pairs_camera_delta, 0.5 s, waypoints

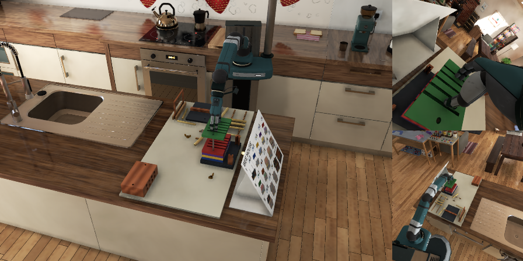R 103 -28 1773, 4 82 57, -32 55 -77, 63, tips 14 6 124, 21 83 125, 5 86 125. Base. Camera 1227, -2 -81 -59

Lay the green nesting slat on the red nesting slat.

position x=+1 y=+35 z=+25 grip=-15 thumb thumb_x=+2 thumb_y=+22 thumb_z=-2 index index_x=+0 index_y=-14 index_z=-2 middle middle_x=+0 middle_y=-8 middle_z=-1 | base forward=+0 left=+0 turn_left=+0.0
